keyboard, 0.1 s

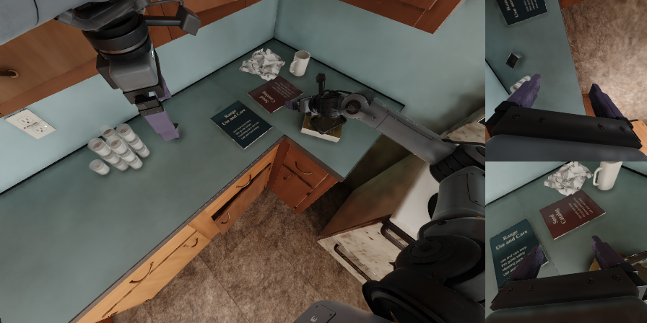R 244 563 609, -24 62 75, 95 0 31, 94. L -147 256 250, 2 100 4, 30 3 -95, 94. Base. Camera 730, 0 87 49, 100 0 0

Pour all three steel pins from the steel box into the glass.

B 4 6 3.4
